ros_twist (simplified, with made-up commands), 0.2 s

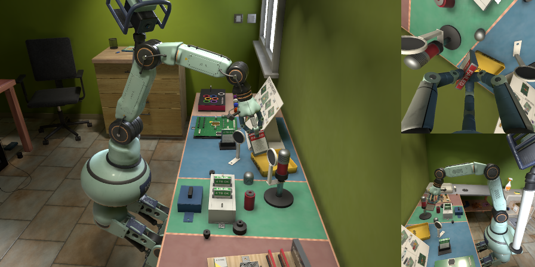R 542 -48 230, 33 -3 -94, -26 96 -12, 8, tips 0 -17 144, 6 7 142, -6 7 142. Base. Camera 557 -1151 820, -19 86 -48, 98 20 -2

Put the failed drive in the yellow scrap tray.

twist: {linear: {x: 0.121, y: 0.203, z: -0.030}, angular: {x: 0.02, y: 0.20, z: 0.16}}
gripper: {position: 0.018}
thumb: {thumb_x: 0.000, thumb_y: 0.000, thumb_z: 0.000}
index: {index_x: 0.000, index_y: 0.000, index_z: 0.000}
middle: {middle_x: 0.000, middle_y: 0.000, middle_z: 0.000}
cmd_vel: {linear: {x: 0.000, y: 0.000}, angular: {z: 0.00}}
